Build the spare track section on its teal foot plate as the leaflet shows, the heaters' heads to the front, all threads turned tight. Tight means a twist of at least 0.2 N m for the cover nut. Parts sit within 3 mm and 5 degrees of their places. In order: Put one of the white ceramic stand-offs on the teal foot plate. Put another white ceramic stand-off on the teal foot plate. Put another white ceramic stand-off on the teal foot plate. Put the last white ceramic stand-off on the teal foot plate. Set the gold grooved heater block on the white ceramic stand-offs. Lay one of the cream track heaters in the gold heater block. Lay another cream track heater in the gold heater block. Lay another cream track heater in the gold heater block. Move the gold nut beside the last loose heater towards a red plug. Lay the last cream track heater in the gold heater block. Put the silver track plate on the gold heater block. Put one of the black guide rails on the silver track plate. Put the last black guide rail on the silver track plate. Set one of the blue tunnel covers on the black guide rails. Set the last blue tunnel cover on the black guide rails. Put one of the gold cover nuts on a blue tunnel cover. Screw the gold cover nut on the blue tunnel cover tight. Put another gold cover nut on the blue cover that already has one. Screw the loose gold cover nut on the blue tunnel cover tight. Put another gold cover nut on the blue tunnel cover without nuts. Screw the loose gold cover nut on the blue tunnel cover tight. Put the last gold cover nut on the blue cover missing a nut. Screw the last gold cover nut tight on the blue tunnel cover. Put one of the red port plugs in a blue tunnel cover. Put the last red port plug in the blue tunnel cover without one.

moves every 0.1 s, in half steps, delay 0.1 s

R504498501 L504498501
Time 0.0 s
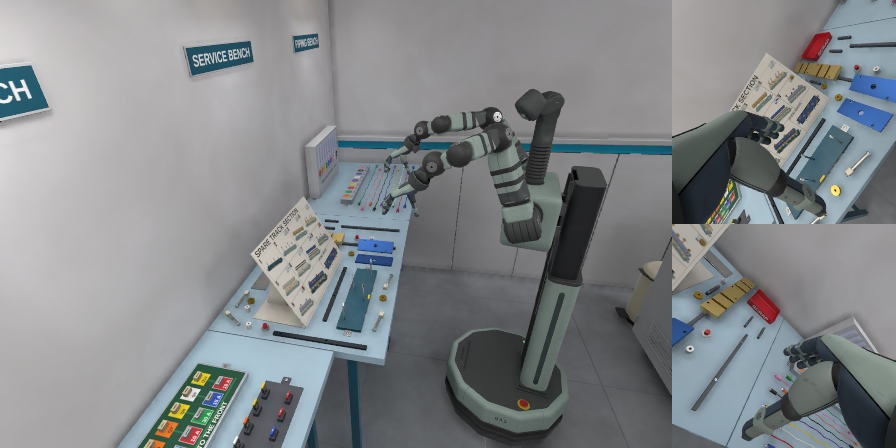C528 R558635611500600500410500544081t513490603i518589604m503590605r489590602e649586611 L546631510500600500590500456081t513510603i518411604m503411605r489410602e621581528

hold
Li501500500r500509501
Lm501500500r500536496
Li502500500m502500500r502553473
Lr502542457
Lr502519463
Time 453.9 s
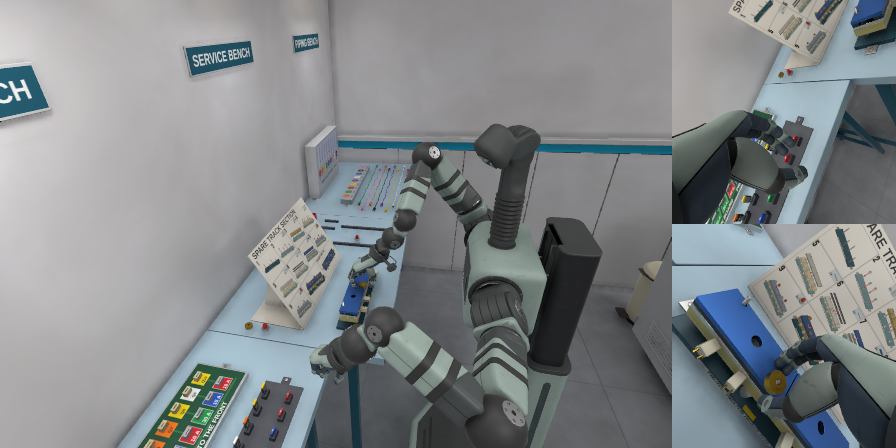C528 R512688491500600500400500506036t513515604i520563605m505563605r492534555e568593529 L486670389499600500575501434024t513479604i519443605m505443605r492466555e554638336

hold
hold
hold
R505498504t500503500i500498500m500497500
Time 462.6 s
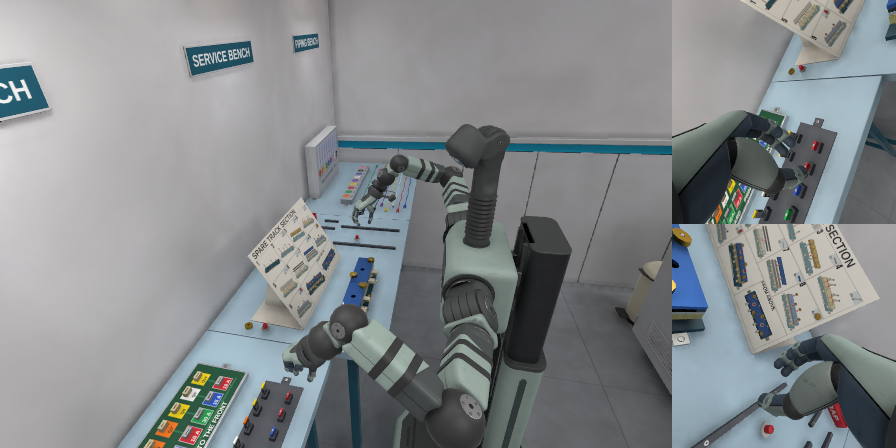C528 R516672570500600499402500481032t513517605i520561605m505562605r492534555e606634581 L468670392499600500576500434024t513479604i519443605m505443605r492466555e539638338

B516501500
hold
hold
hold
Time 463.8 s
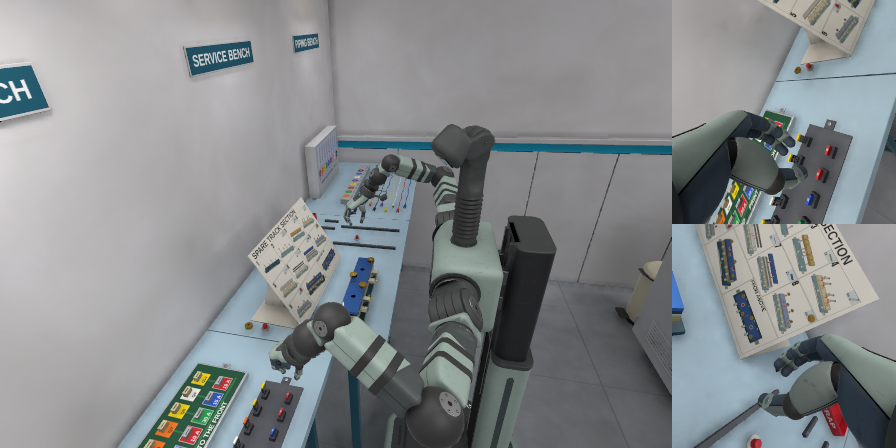C528 R511672571500600499402500481032t513517605i520561605m505562605r492534555e598634582 L463669393499600500576501434024t513479604i519443605m505443605r492466555e532638340

L491476518500502500500
L477492545500504500500m500498500
L459516570500508500500
L448532587500510500500
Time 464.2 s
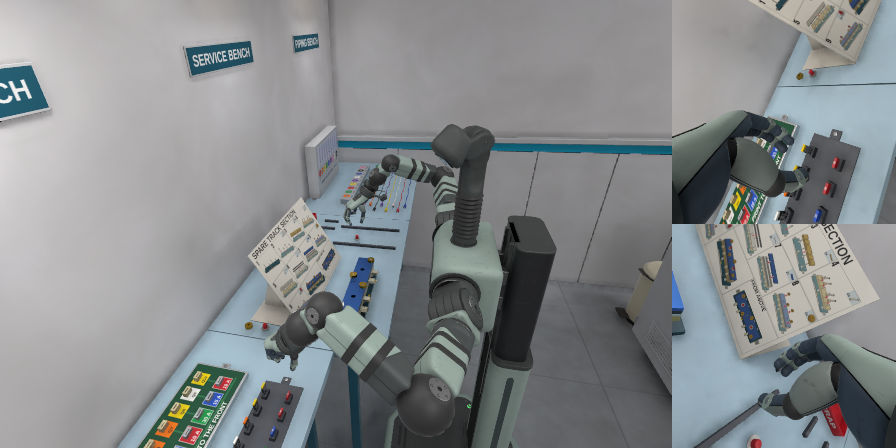C528 R511672571500600499402500481032t513517605i520561605m505562605r492534555e598634582 L458668402500600500573500432031t513483604i519439605m506439605r492466555e525630345

L443538596499510502500
L442538598501508503500
L442538598502510501500
L442538598502510501500
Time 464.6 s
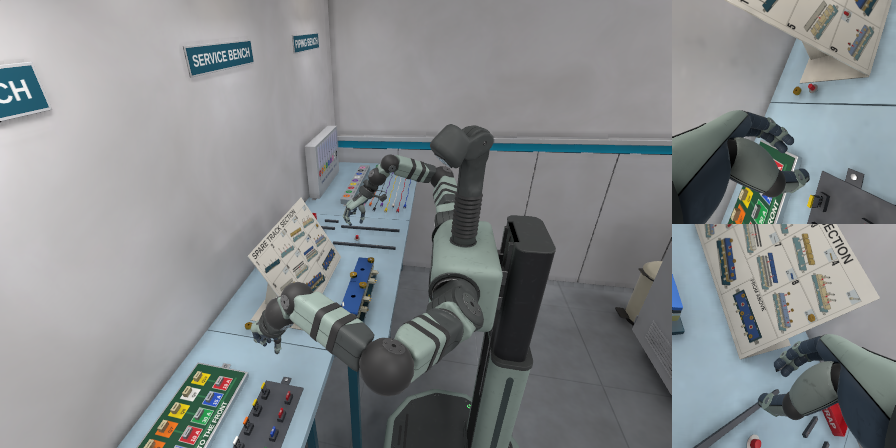C528 R510672571500600499402500481032t513517605i520561605m505562605r492534555e598634582 L446676421500600500569500427031t513483604i519439605m505439605r492466555e514624354

L442538598501510503500e428504588
L442538598501510503500
L442540598502510501500
L443538596500510500500
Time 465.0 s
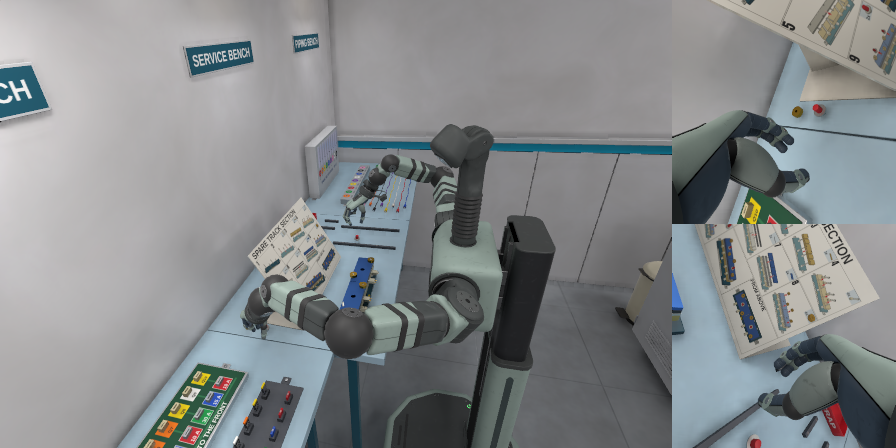C528 R510672571500600499402500481032t513517605i520561605m505562605r492534555e598634582 L433684442500600500563500422031t513483604i519439605m505439605r492466555e499624373

L445538595499510502500
L449536590501508503500
L453534579502506501500
L468534552502504501500
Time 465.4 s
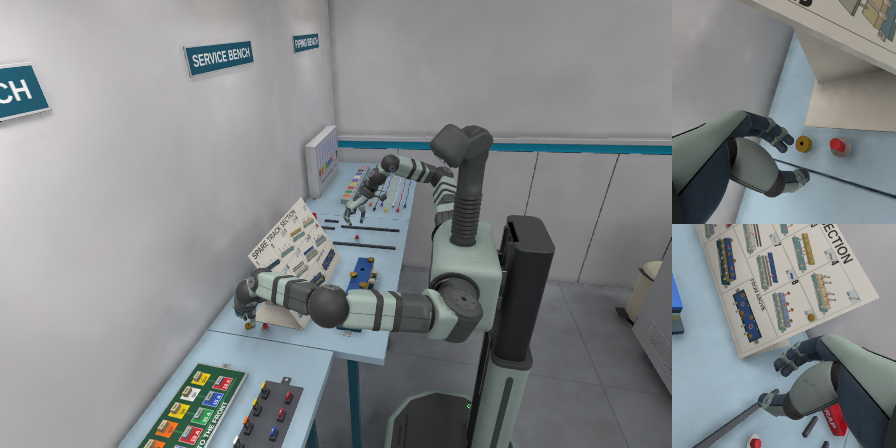C528 R510672571500600499402500481032t513517605i520561605m505562605r492534555e598634583 L421693463500600500557500418031t513483604i519439605m505439605r492466555e489629398

L485534524501504503500
L496520505
hold
hold
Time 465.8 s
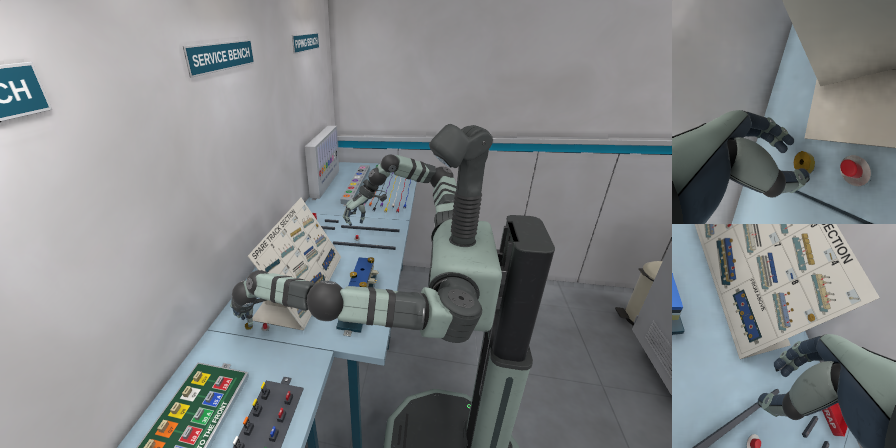C528 R510672571500600499402500481032t513517605i520561605m505562605r492534555e598634583 L417699469499600500555501416031t513483604i519439605m505439605r492466555e488635410

hold
hold
hold
L502498494
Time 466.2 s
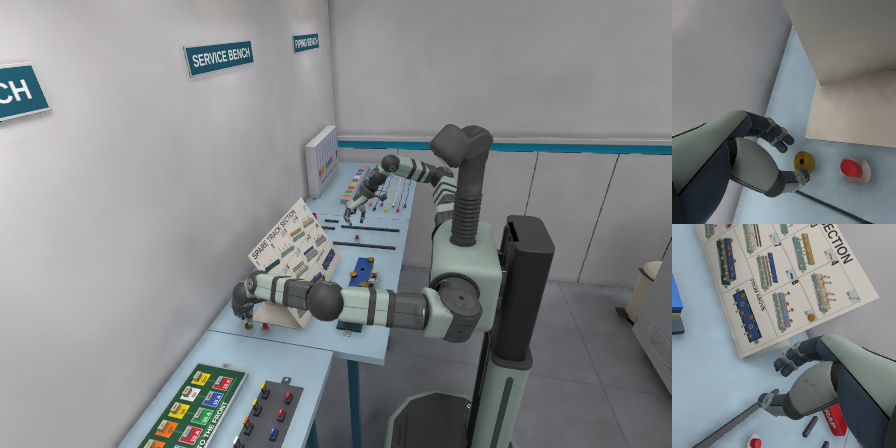C528 R510672571500600499402500481032t513517605i520561605m505562605r492534555e598634583 L417699469499600500555501417031t513483604i519439605m505439605r492466555e488635410

hold
hold
hold
L501508496
L501520496
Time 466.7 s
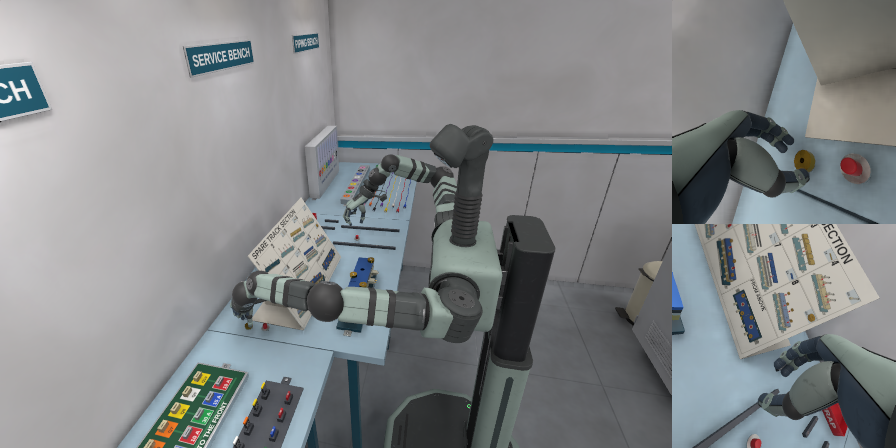C528 R510672571500600499402500481032t513517605i520561605m505562605r492534555e598634583 L417699469499600500555501417031t513483604i519439605m505439605r492466555e488635410

L503526497500498500500
L503522499
L501512498
hold
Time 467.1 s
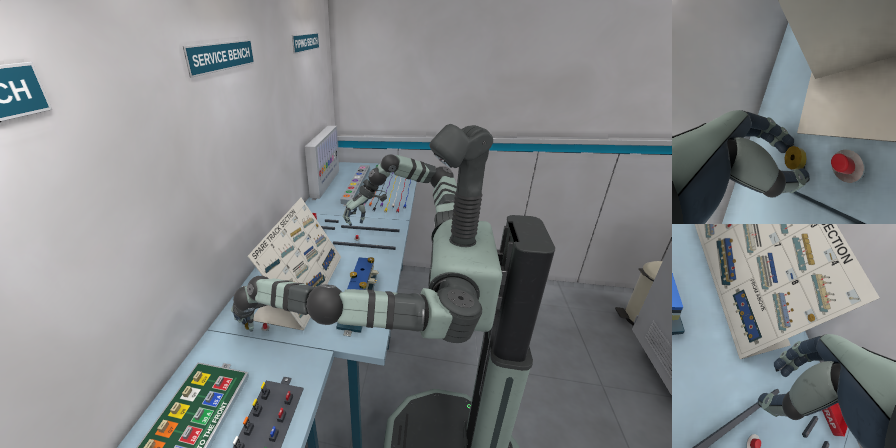C528 R510672571500600499402500481032t513517605i520561605m505562605r492534555e598634582 L417704469499600500556501417031t513483604i519439605m505439605r492466555e487638410

L503498497
hold
hold
Lt500499500i500501500m500501500
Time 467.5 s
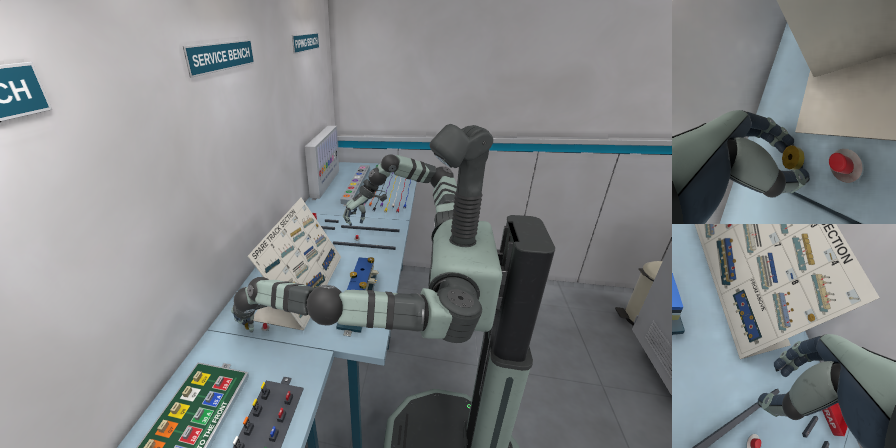C528 R510672571500600499402500481032t513517605i520561605m505562605r492534555e598634583 L417704469499600500556501417031t513483604i519439605m505439605r492466555e487638410

Lt500495500i500504500m500505500
hold
Li500504500m500505500
Lt500497500i500504500m500505500
Lt500497500i500504500m500505500
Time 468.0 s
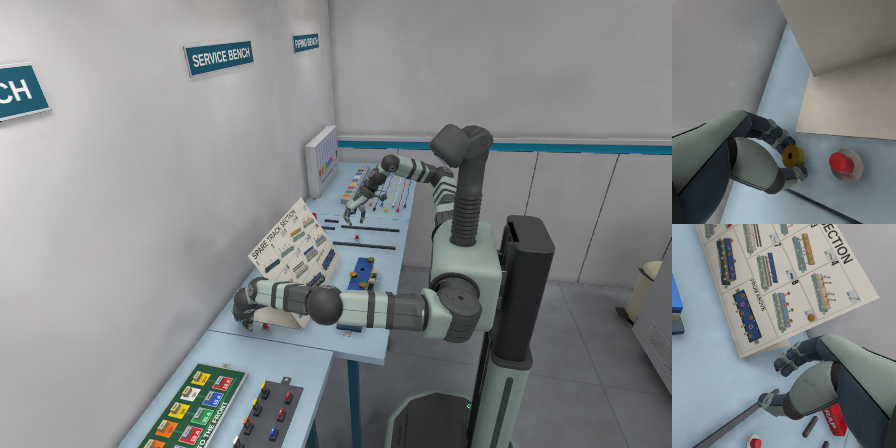C528 R510672571500600499402500481032t513517605i520561605m505562605r492534555e598634583 L417704469499600500556501417022t513478604i519443605m505444605r492466555e487638410

Lt500501500i500504500m499500500
Lt500494499i500502500m500502499
Lt502483495i499506498m500507497r500500498
Lt503475491i499509496m500511495
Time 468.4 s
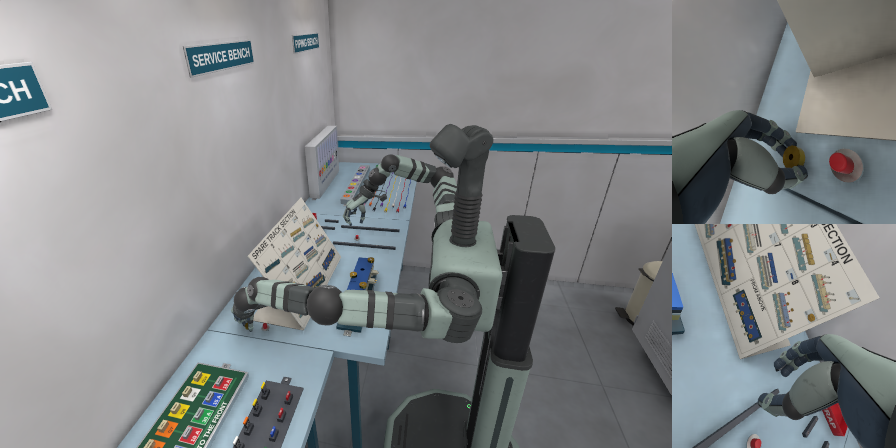C528 R510672571500600499402500481032t513517605i520561605m505562605r492534555e598634583 L417704469499600500556501417020t512478604i520445606m505446605r492466555e487638410

L503496497t502482494i499508497m499509496r500500498
L503478497t502482494i499510497m499510496r500500498
L504456495i498511497r500500498
L519436488500498500500t502481494r500500498
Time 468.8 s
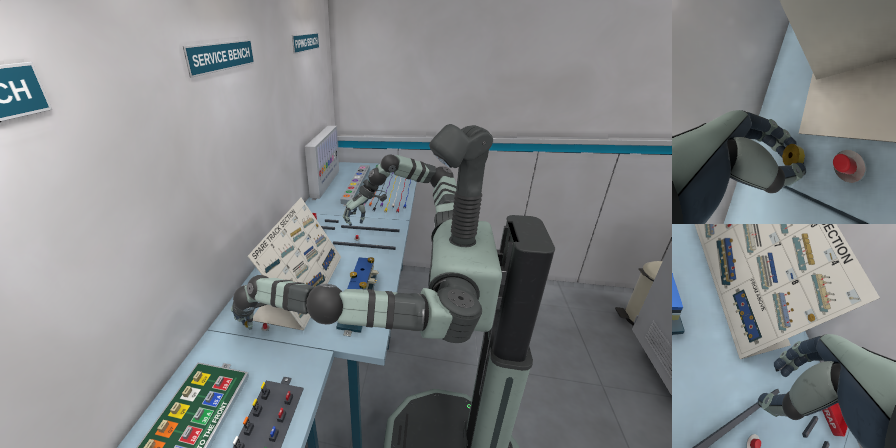C528 R510672571500600499402500481032t513517605i520561605m505562605r492534555e598634583 L417700468499600500556501417017t513476604i520445605m505447605r492466552e487635409

L541428475500496500500e510456444
L567448457500494500500t502479492i499512496m500510496r500500498e515468408
L588476443500492500500t502475490i499514495m500512495r500500498
L599488437500490500500t502474489r500500498
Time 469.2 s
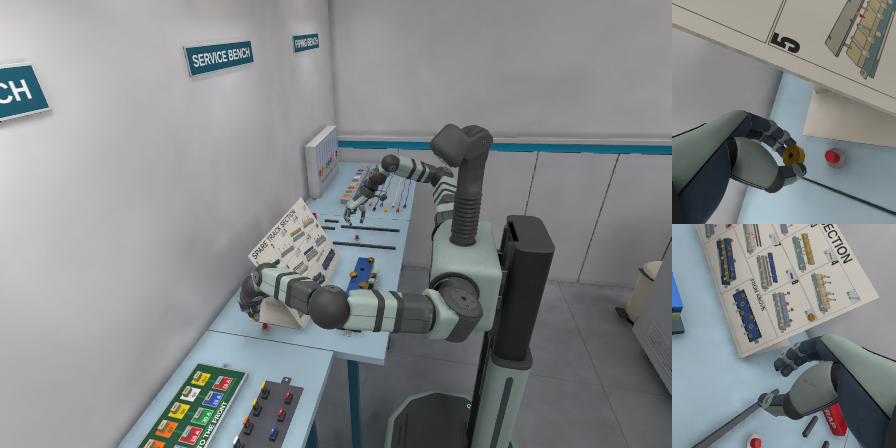C528 R511672571500600499402500481032t513517605i520561605m505562605r492534555e598634583 L428689462499600500559501419017t513476604i520445605m505448605r492466550e490628397

L607490437501488498500r500499498
L613488444501482498500m499513494
L616486454499474497500
L612484476499460497500e526482469
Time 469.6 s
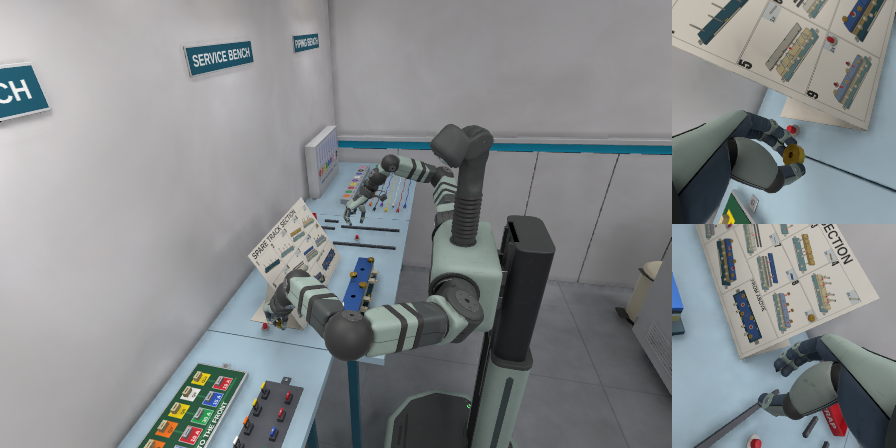C528 R510672571500600499402500481032t513517605i520561605m505562605r492534555e598634583 L451687449499600501569501428016t512475604i521446605m505447605r492465548e499625373

L603484500498448499500i497514495r499499499e505464521
L588484522498440499500
L574484536500438500500e491410614
L563484543500438500500e512392643
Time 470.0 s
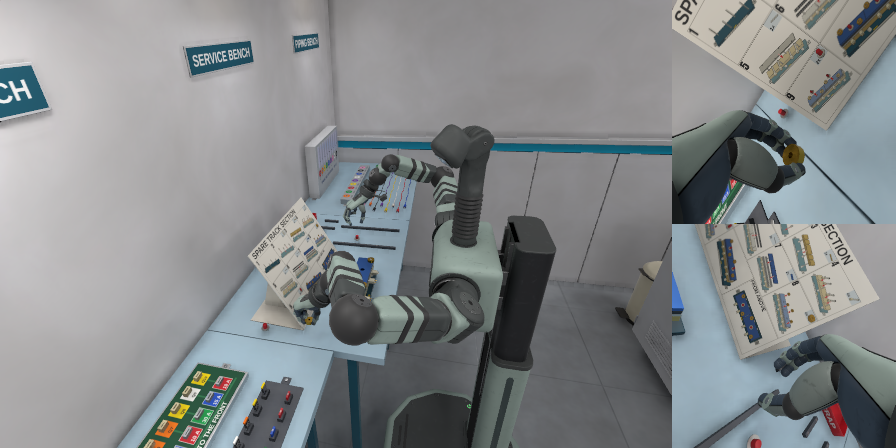C528 R510672571500600499402500481032t513517605i520561605m505562605r492534555e598634582 L473684451499600500594501465016t512475604i520445605m505447605r491464547e501611382

L559484543500438500500e540392660
L557484543500436500500e564406661
L555484542501436498500e581428650
L554486544501438498500t504475490e581454631
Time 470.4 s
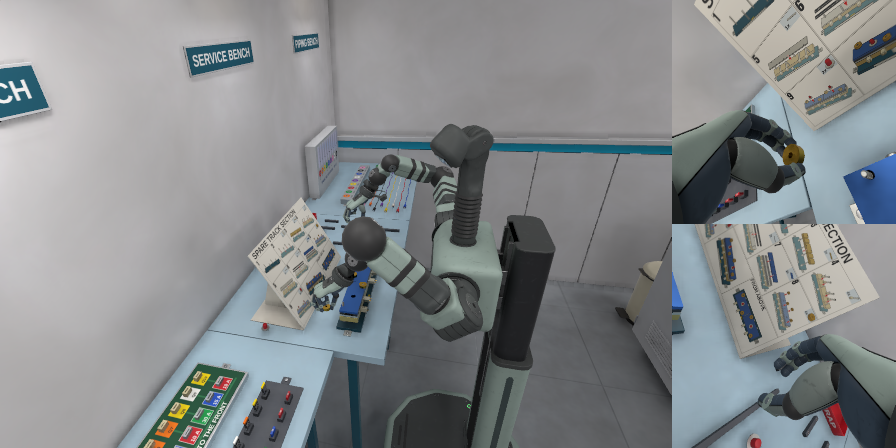C528 R511672571500600499402500481032t513517605i520561605m505562605r492534555e598634583 L486680461500600499599500512016t512475604i520445605m505447605r491464547e514590416

L552488543502440501500e579476613
L543500533502450501500e555496587
L530516522501466498500e522510560
L514516509501484498500
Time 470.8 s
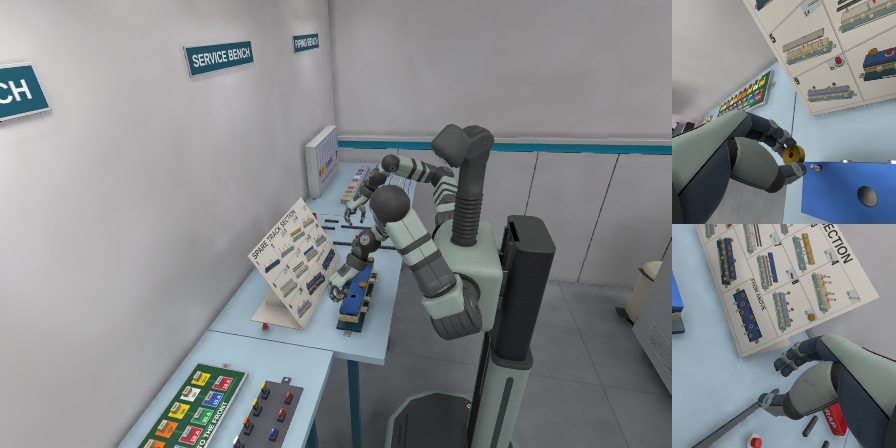C528 R511672572500600499402500481032t513517605i520561605m505562605r492534555e598634582 L494680468500600499589501545016t514475604i520445605m505448605r491464547e525587432

hold
L503500497
hold
hold
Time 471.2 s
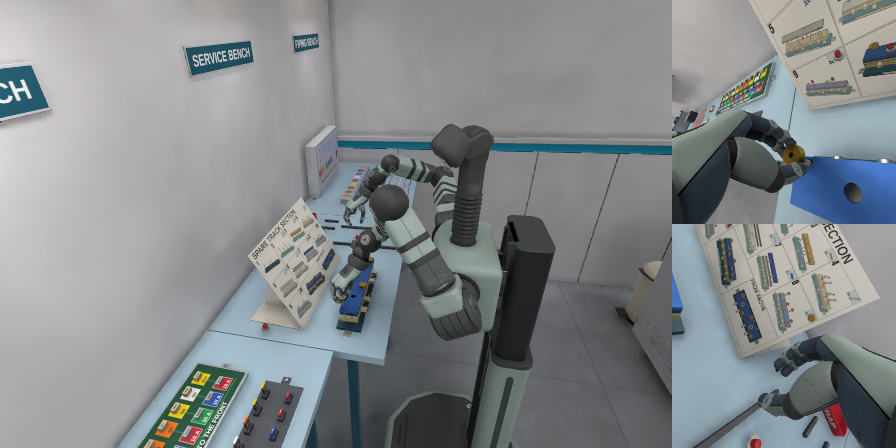C528 R510672571500600499402500481032t513517605i520561605m505562605r492534555e598634582 L495682469500600500587500549016t514475604i520445605m505448605r491464547e526589436

L503504497
L503510497
L503514497
L503512497
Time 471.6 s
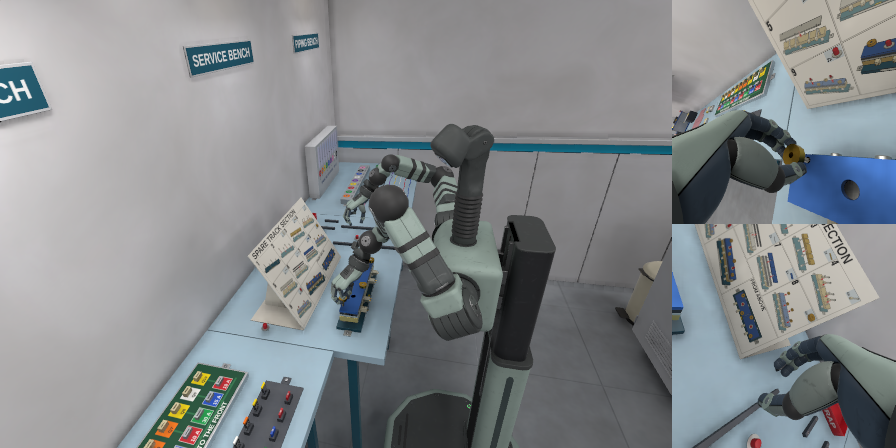C528 R511672571500600499402500481032t513517605i520561605m505562605r492534555e598634582 L495683469500600500587500549016t514475604i520445605m505448605r491464547e526589437

hold
hold
hold
L501504498t501476490m500511495
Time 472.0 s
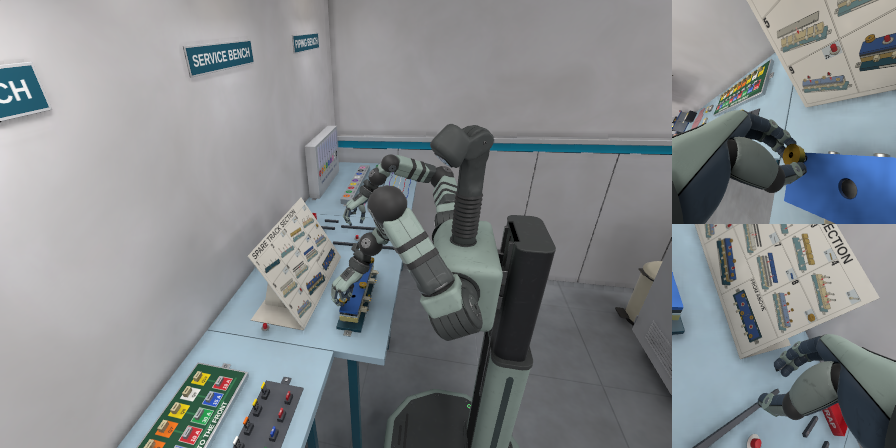C528 R511672571500600499402500481032t513517605i520561605m505562605r492534555e598634582 L496685469500600500587500549016t514475604i520445605m505448605r491464547e525590438

L498508499t501477491i498513495
L498508499502500501500t501478492i498513496m500510496
L498508499502504501500t502479492i498512496
L498504499500528500500t502479493
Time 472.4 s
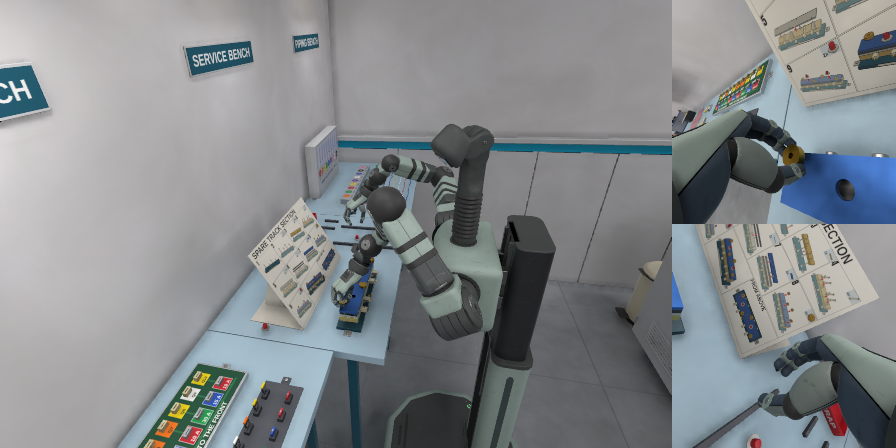C528 R511672571500600499402500481032t513517605i520561605m505562605r492534555e598634582 L495686469500600500587500548017t512476604i520446605m506447605r491464547e524591438

L500500500500556500500t503479493i499511497
L500502500500580500500
L500502500500598500500i499510497m499509496e466492415
L500502500501602498500
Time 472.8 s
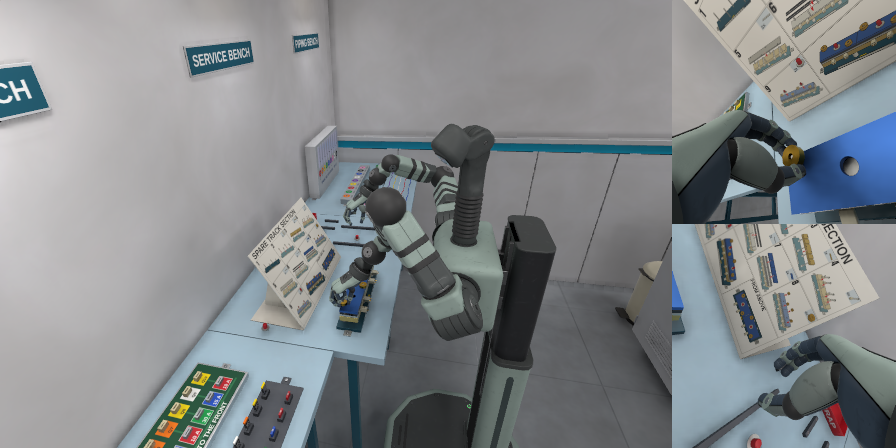C528 R511672571500600499402500481032t513517605i520561605m505562605r492534555e598634582 L495687469500600499600500494017t512476604i520446605m505448605r491464547e521588426

L502502501501600498500t503479493
L503502499502596501500
L503502499502592501500
L503502499500590500500
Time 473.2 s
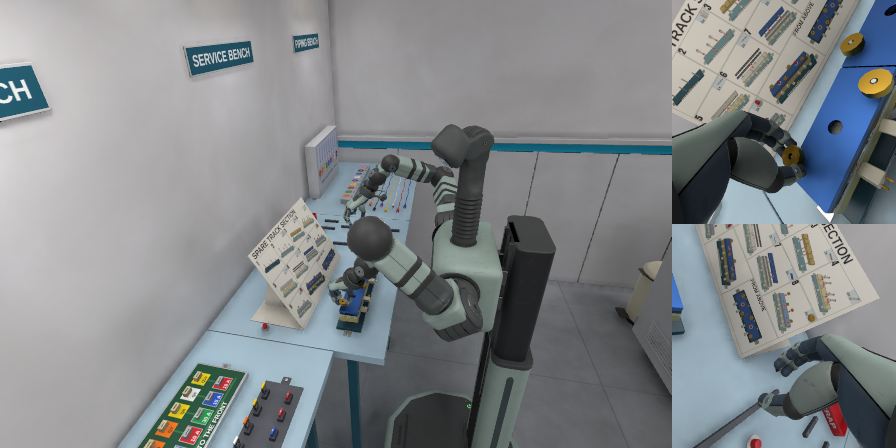C528 R510672571500600499402500481032t513517605i520561605m505562605r492534555e598634582 L495686469500600500577500436017t512476604i520446605m505448605r491464547e512592405

L503502499500592500500e463572399
L504502500501596498500
L503502499501600498500
L503502497500606500500
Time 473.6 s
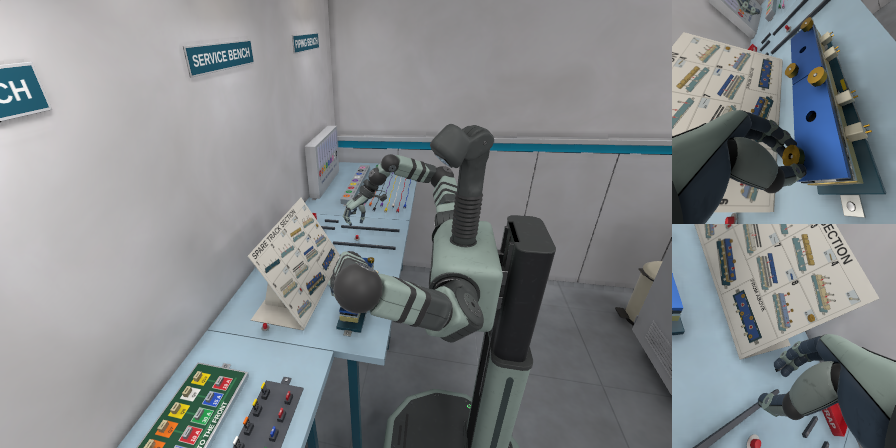C528 R510672571500600499402500481032t513517605i520561605m505562605r492534555e598634583 L495686469500600500518500402017t513476604i520446605m505448605r491464547e505605383

L505502498502608501500
L503502497501608498500
L503502497501608498500
L503502497500608500500
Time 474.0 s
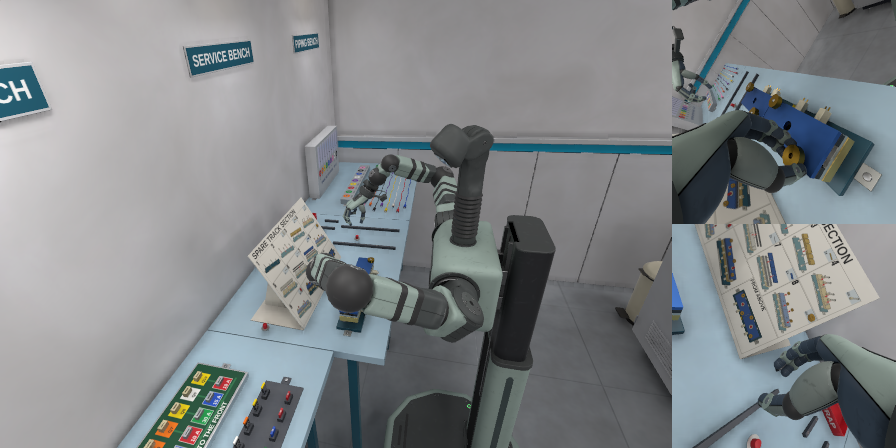C528 R510672571500600499402500481032t513517605i520561605m505562605r492534555e598634583 L495686469499600500442500419017t513476604i520446605m505448605r491464547e501609388

L504502495500608500500
L502502494500608500500
L502502494498608499500
L502502494498602499500
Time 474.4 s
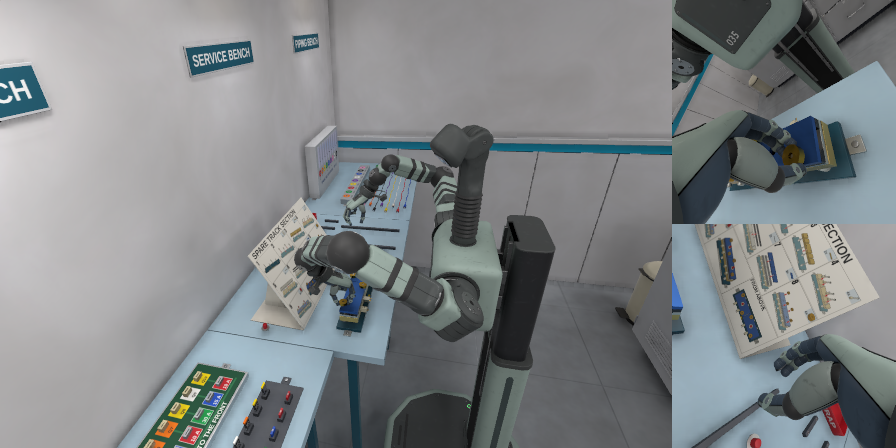C528 R511672571500600499402500481032t513517605i520561605m505562605r492534555e598634583 L495686469500600501400500496017t513476604i520446605m505448605r491464547e503602418

L501502496500588500500
L500502494500568500500t501486496i499508498m500506498
L500500494500538500500t500496499i500502499m500502499
L500500496500514500500t500501500i500499500m500499500
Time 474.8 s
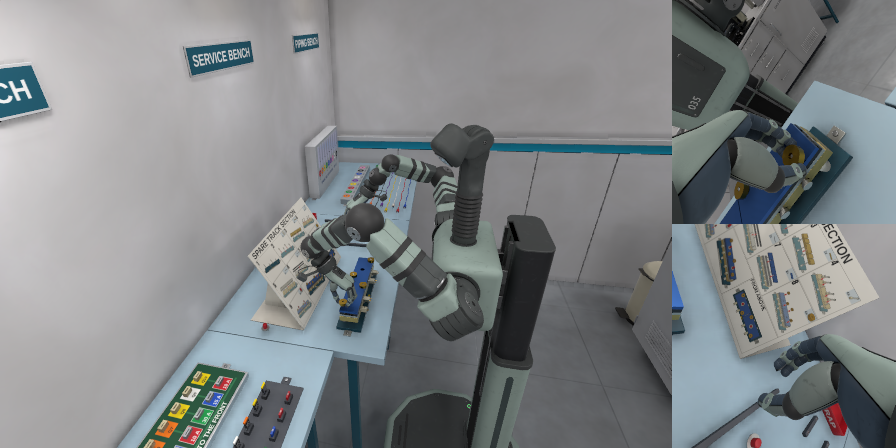C528 R511672571500600499402500481032t513517605i520561605m505562605r492534555e598634582 L495686469500600500410500543017t513476604i520446605m505448605r491464547e511599434

hold
Li500499500m500499500
Lt500501500i500499500
Lt500503500i500497500m500497500
Lt500505500i500495500m500493500r500501503
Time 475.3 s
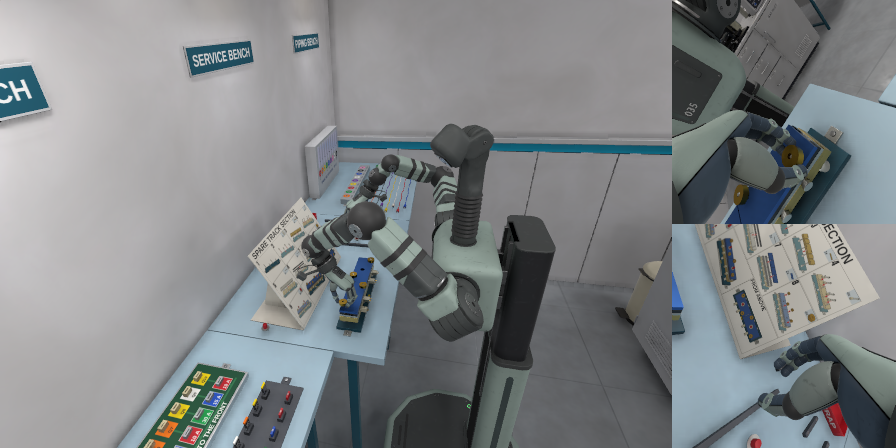C528 R511672571500600499402500481032t513517605i520561605m505562605r492534555e598634582 L495686469500600500411500545021t513478604i520443605m505445605r491464547e513599436

L501500496500492500500t500504500i500497500m501493500r501502505
L501498496500464500500t500502500m501496500r501502506
L501498496500434500500m500499500r500501505
L501498496500410500500m500501500
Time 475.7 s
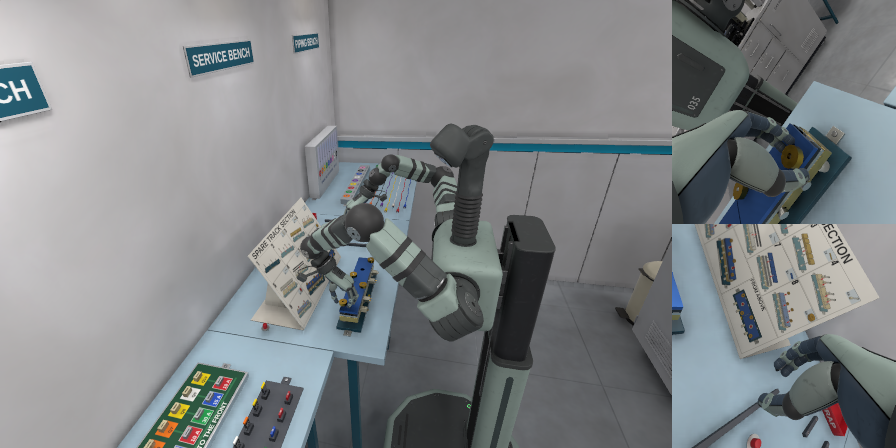C528 R511672572500600499402500481032t513517605i520561605m505562605r492534555e598634582 L495687469500600500406500534031t513482604i520439605m505439605r492466551e510599432

L501498496500394500500r500500502
L501498496500388500500e471524372
L503498499500388500500
L504498500500388500500
